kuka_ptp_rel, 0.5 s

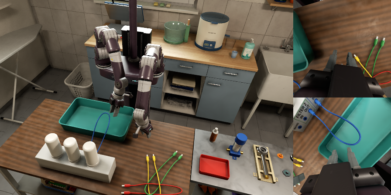R joints -39 19 43 88 -35 32 109, 407 -3 177, 23 -20 -95, -65 -76 1, 33. L joints 2 45 28 68 -9 52 158, 481 233 129, -23 12 -97, 44 90 1, 33. Torso joints 826. Base. Camera 1282 398 1148, -73 -16 -66, -24 97 3

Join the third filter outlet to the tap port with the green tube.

R: PTP_REL {A1 0.43, A2 -0.40, A3 0.23, A4 0.42, A5 -0.18, A6 -0.48, A7 -0.14}
L: PTP_REL {A1 -0.41, A2 -0.09, A3 0.01, A4 0.05, A5 -0.08, A6 0.10, A7 0.48}
SET_base({forward 4.2, left 127.1, turn_left -0.07})
